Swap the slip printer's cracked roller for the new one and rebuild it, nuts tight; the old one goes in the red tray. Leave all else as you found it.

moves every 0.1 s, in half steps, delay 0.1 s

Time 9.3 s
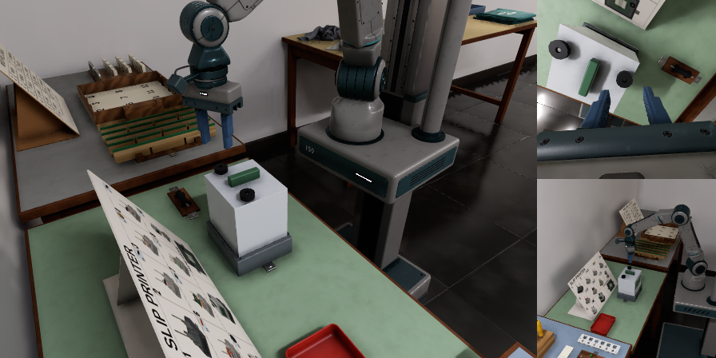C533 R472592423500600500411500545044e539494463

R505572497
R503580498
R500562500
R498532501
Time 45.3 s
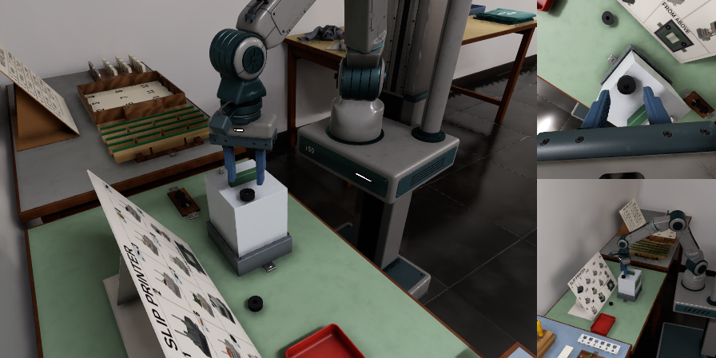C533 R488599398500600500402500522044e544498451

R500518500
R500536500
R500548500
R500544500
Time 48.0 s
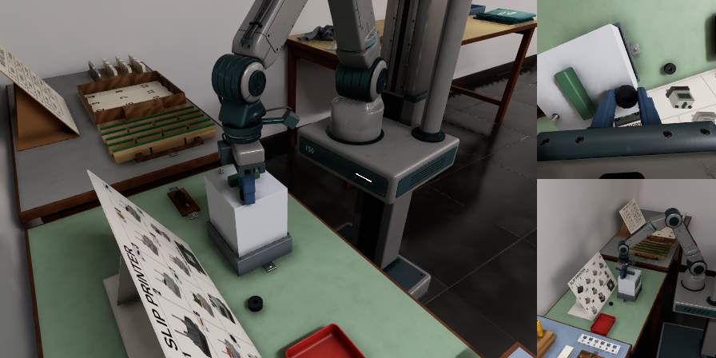C533 R488608398500600500539500408028e531499456

R500500500500380500500
R500500500501380502500
R500500500501382502500
R500500500501382502500
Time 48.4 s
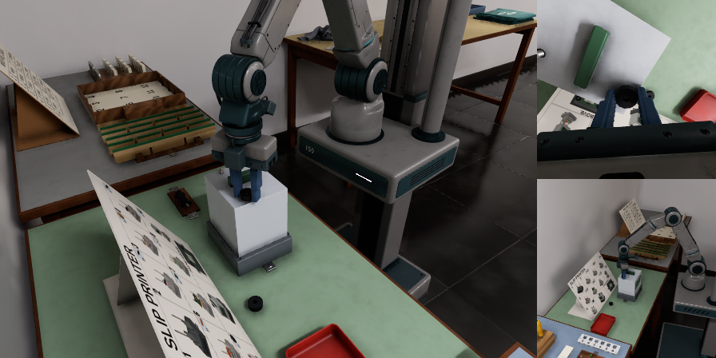C533 R488608398500600500595500467028e527499459

R498500501501380502500
R498500501501380502500
R498500501501380502500
R498500501500380500500
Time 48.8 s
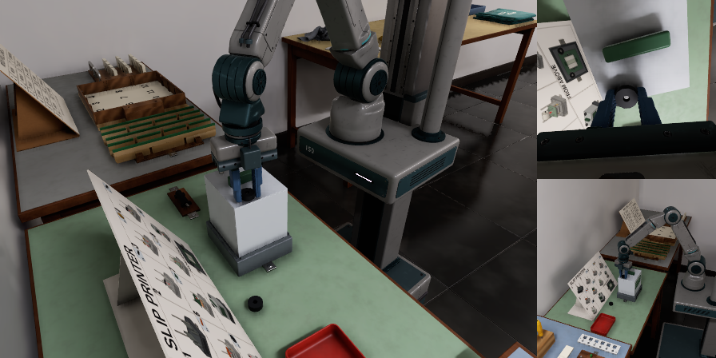C533 R488608398501600500588499548028e522500462

R498500501500380500500
R500500500500380500500
R500500500500380500500
R500500500500380500500
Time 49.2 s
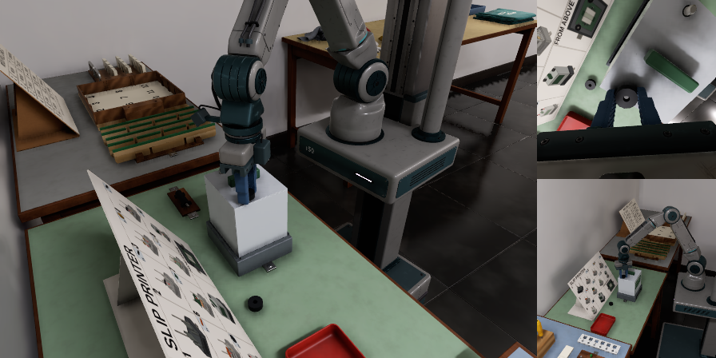C533 R488608398500600500523500597028e517501466

R500500500500388500510
R498500501500428500509
R500502500500478500500
R500500500500542500500
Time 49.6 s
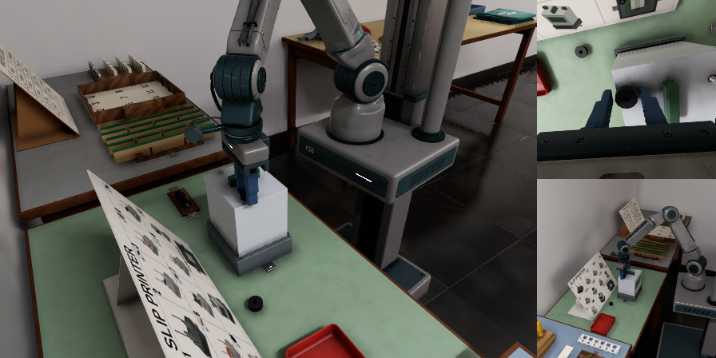C533 R488608398500600500453500588037e512503469

R500500500500590500500
R502498499498614501500
R502500499498620501500
R501500502500620500500
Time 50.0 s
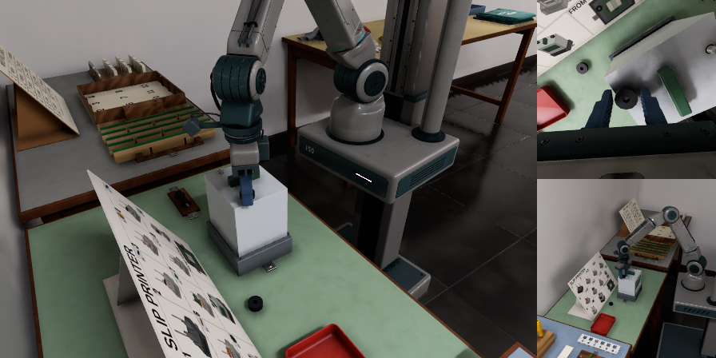C533 R488608398500600500500500600037e516502467

R498500501500620500500
R498498501500620500500
R500498500500620500500
R500500500499620498500
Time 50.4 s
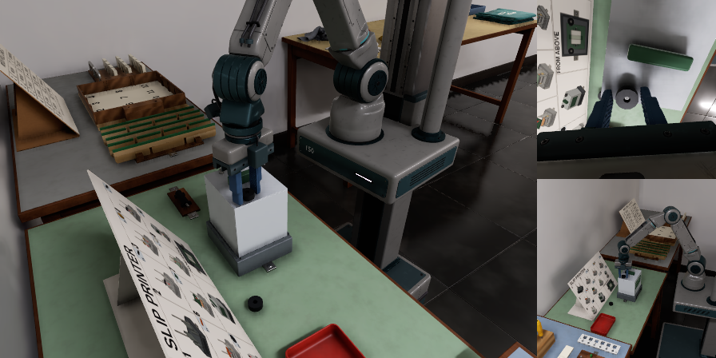C533 R488608398500600500574500567037e521500463

R500500500500618500500
R500500500500618500500
R502500499500620500500
R500500500500620500500
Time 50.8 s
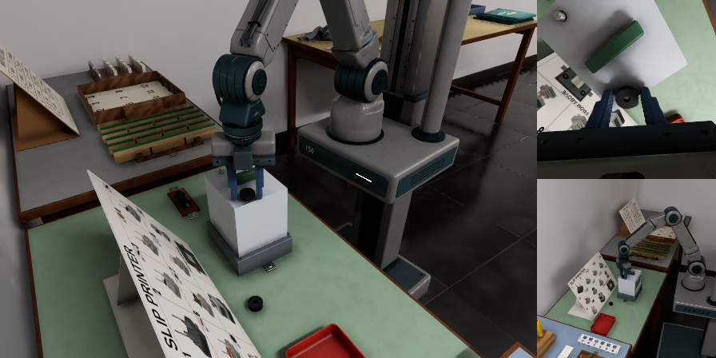C533 R488608398500600500600500490037e526499460

R500498500500620500500
R500498500498620501500
R500500500498620501500
R500500500499620498500
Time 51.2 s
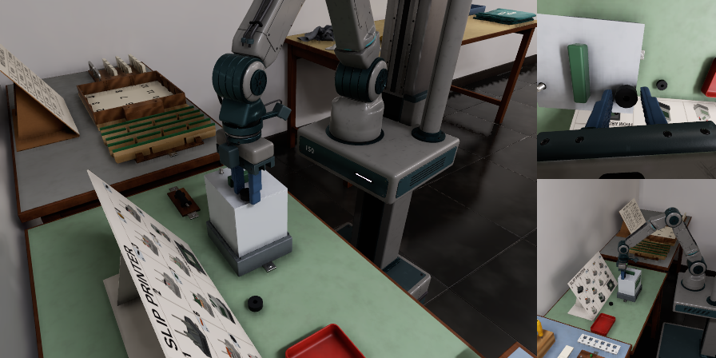C533 R488608398500600500559500419037e530499457

R500500500499620498500
R500500500500618500500
R501500502500618500500
R500500500500620500500
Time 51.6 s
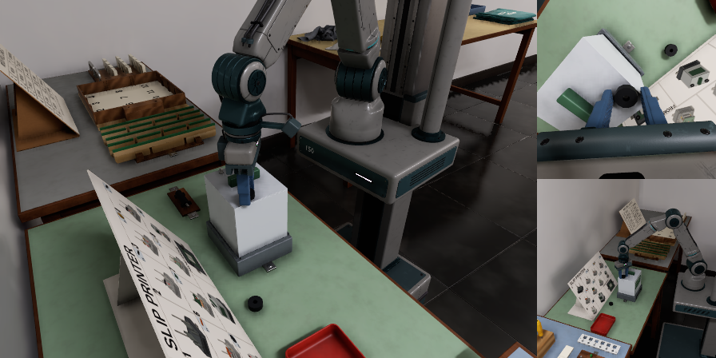C533 R488608398500600500479500402037e534499454

R500500500499620498500
R500500500500620500500
R500500500500620500500
R500500500500620500500
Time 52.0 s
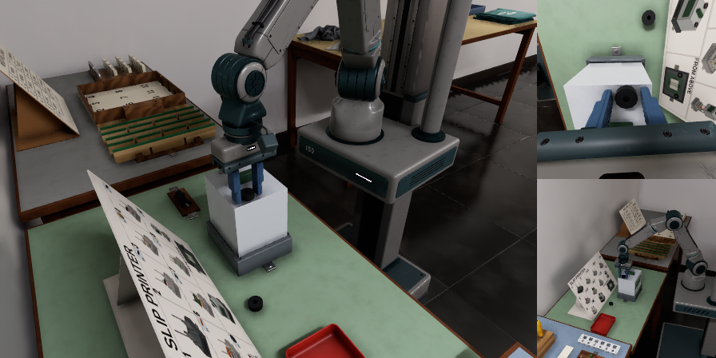C533 R488608398500600500413500450037e538500450

R500500500498612501500
R498500501500572500500
R500500500500530500500
hold
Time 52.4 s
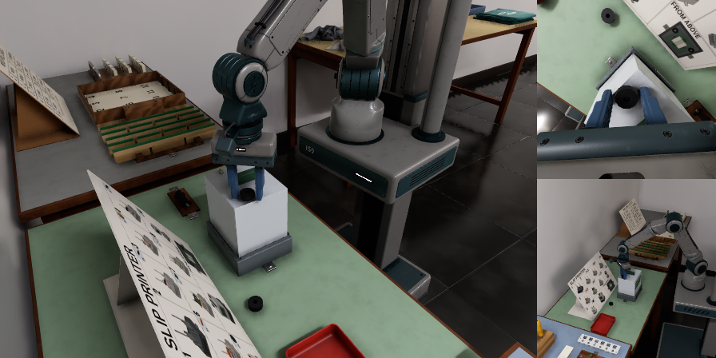C533 R488608398500600500402500520037e543501447

hold
hold
R500500500500498500463
hold
hold
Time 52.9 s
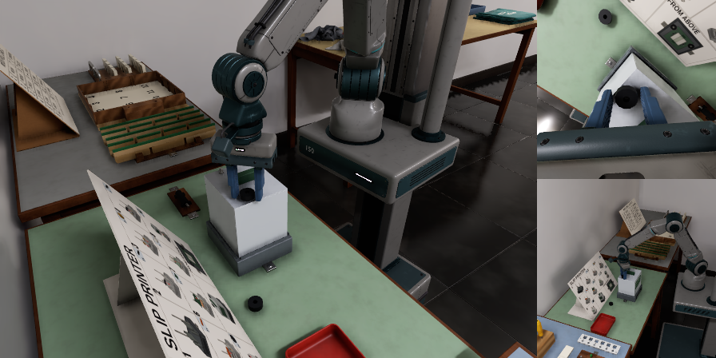C533 R488608398500600500402500522037e543501447

hold
R500500500500476500500
R500500500500430500500
R500500500500396500500
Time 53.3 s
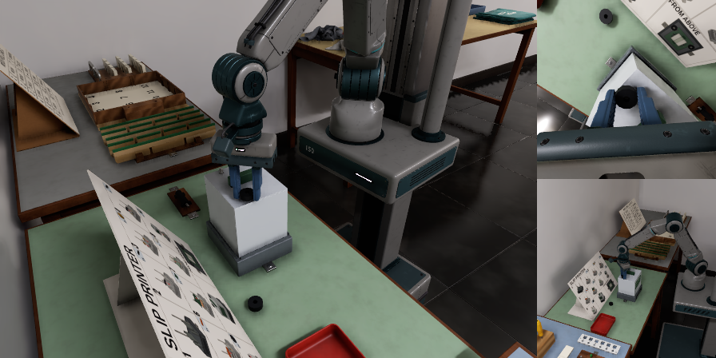C533 R488608398500600500401500517028e542501447

R498500501500382500500
R498500501500380500500
R498500501500380500500
R498500501501380502500
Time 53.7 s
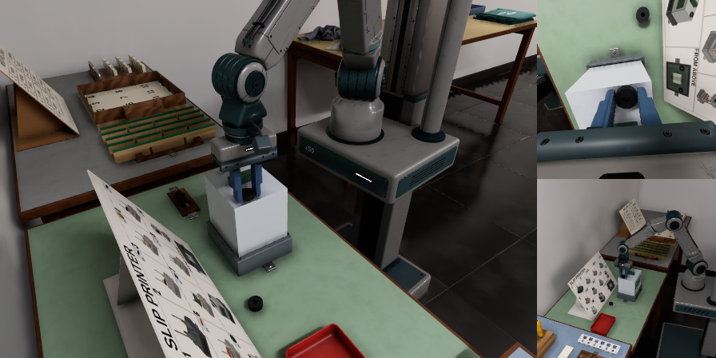C533 R488608398500600500418500443028e538500451

R498500501501380502500
R498500501500380500500
R498500501500380500500
R498500501500380500500
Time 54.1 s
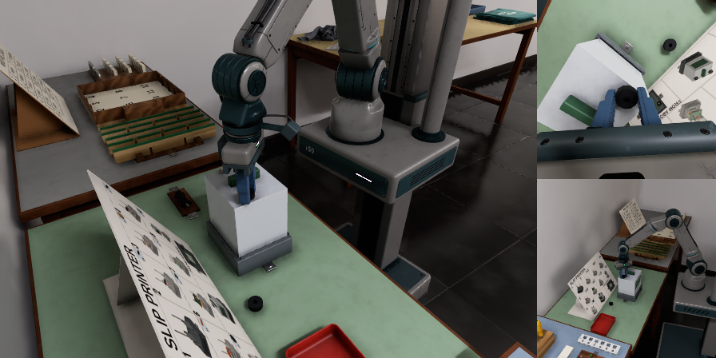C533 R488608398500600500487500401028e534499454

R498500501501380502500
R500500500501380502500
R500500500501382502500
R500500500501380502500
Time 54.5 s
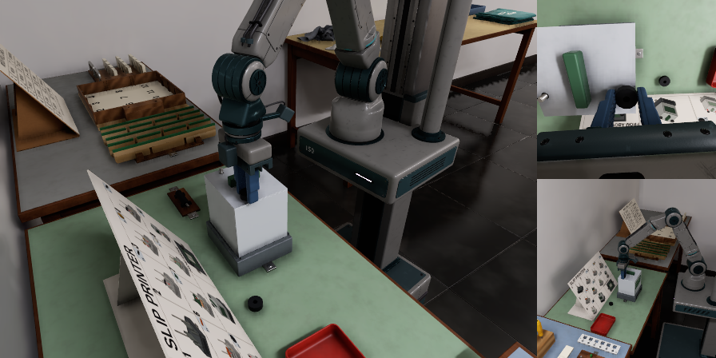C533 R488608398500600500565500424028e530499457

R498500501501380502500
R498500501501380502500
R500500500501380502500
R500500500499380503500
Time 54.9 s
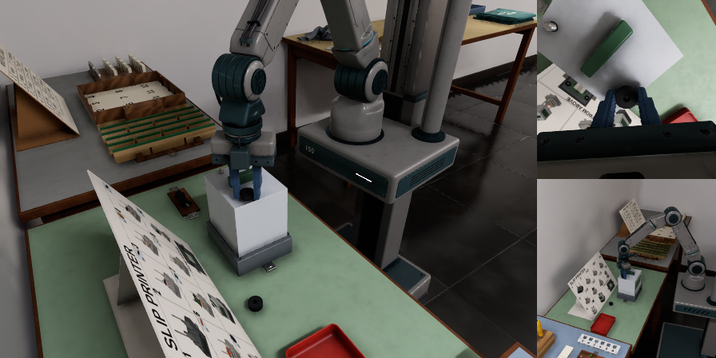C533 R488608398501600500600499498028e525499461

R500500500498380501500
R500500500500380500500
R500500500500380500500
R500500500498380501500
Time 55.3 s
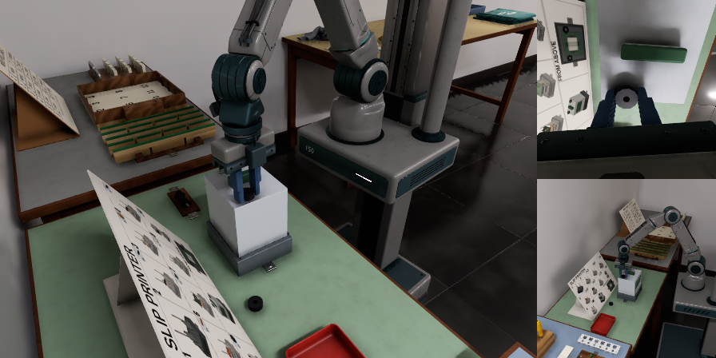C533 R488608398501600500568499573028e520500464

R500500500500380500500
R500500500500382500500
R500500500500382500500
R500500500500406500510
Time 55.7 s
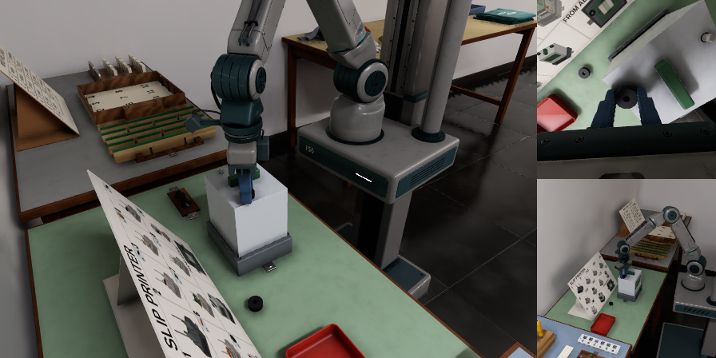C533 R488608398500600500492500600028e515502467

R501500502500450500509
R501502502500484500500
hold
R500500500500526500500
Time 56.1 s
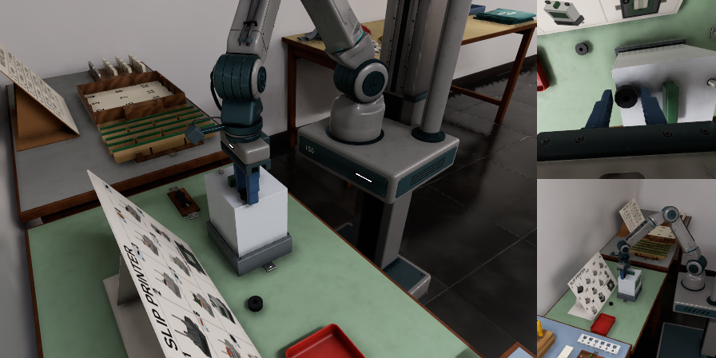C533 R488608398500600500450500587037e512503469

R500500500500572500500
R500498500500606500500
R500500500500618500500
R498498501498620501500
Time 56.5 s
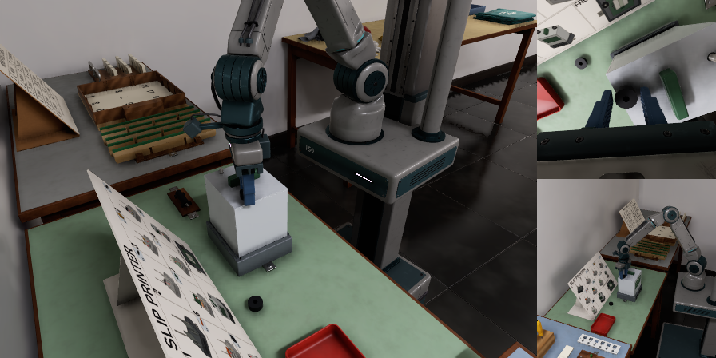C533 R488608398500600500489500599037e515502467

R500500500500620500500
R500498500500620500500
R500500500500618500500
R500500500500618500500
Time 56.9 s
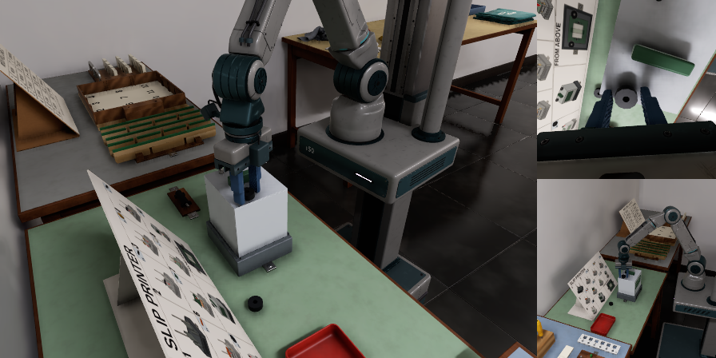C533 R488608398500600500567500574037e521500464

R500500500500620500500
R500498500500620500500
R500498500500620500500
R500500500500620500500
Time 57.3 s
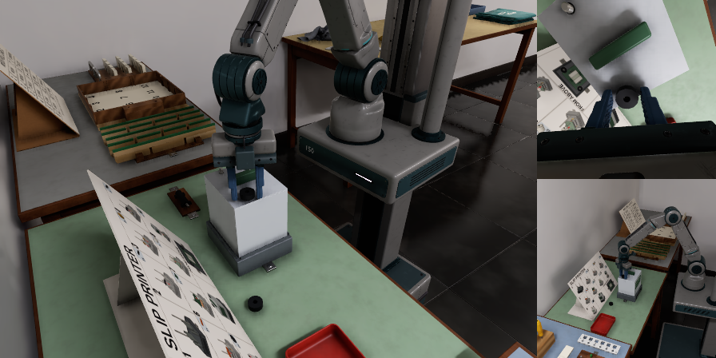C533 R488608398500600500600500500037e525499461

R500500500500620500500
R500500500498620501500
R500500500497620499500
R500500500499618498500
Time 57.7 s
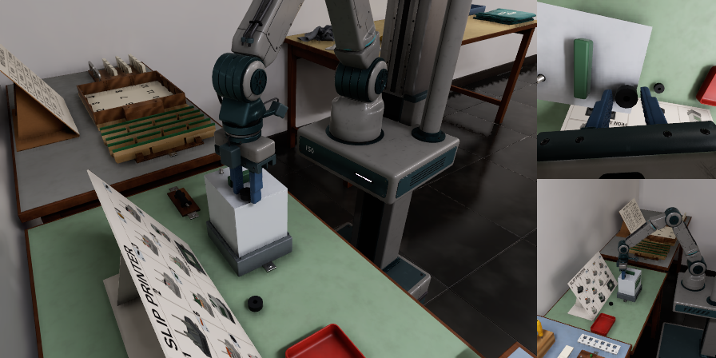C533 R488608398500600500567500426037e530499457

R500500500499618498500
R500500500500620500500
R500500500500620500500
R500500500500620500500
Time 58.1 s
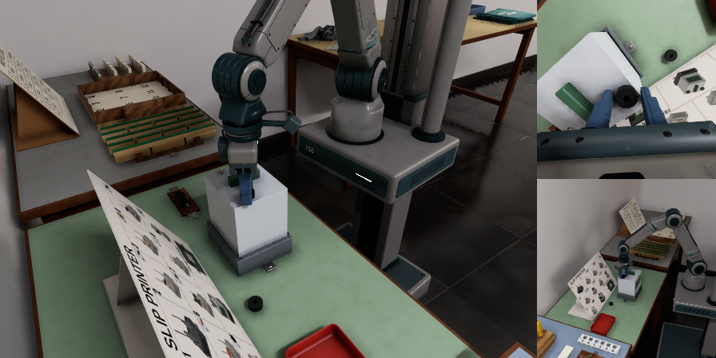C533 R488608398500600500490500401037e534499454

R500500500500620500500
R500500500500620500500
R500500500499618498500
R500500500499618498500
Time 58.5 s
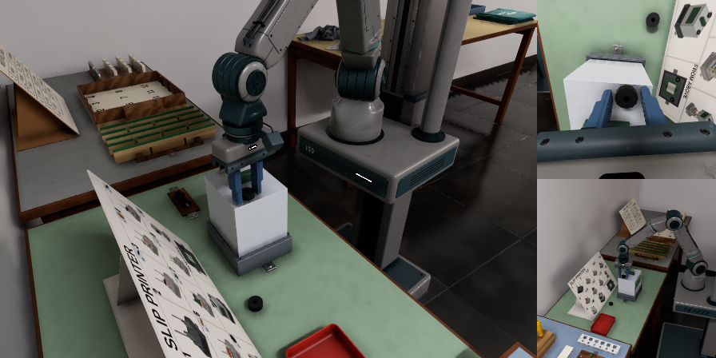C533 R488608398500600500419500441037e538500451

R501500502500620500500
R500500500500596500500
R500500500500550500500
hold
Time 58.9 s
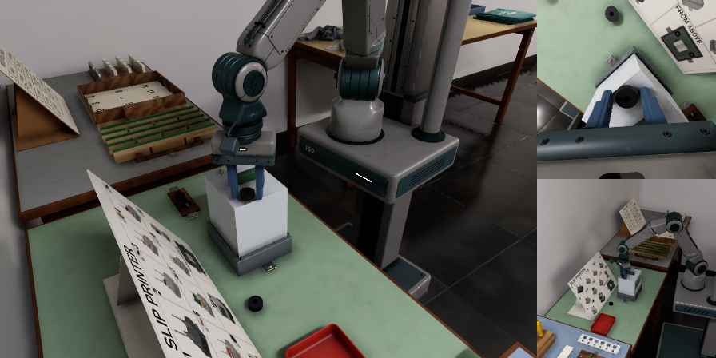C533 R488608398500600500401500516037e542501447

hold
hold
R500500500500500500463
hold
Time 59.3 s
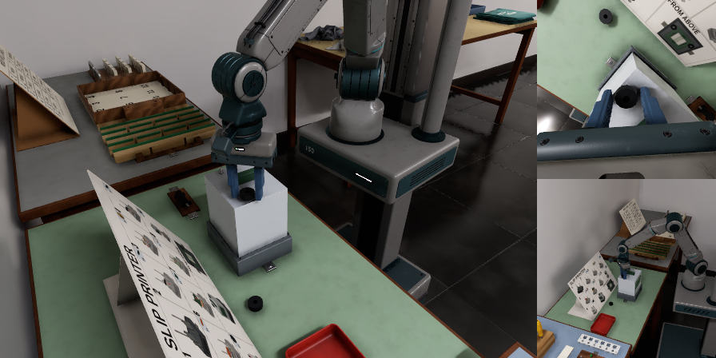C533 R488608398500600500402500522037e543501447

hold
hold
R500500500500492500500
R500500500500454500500
R500500500500410500500
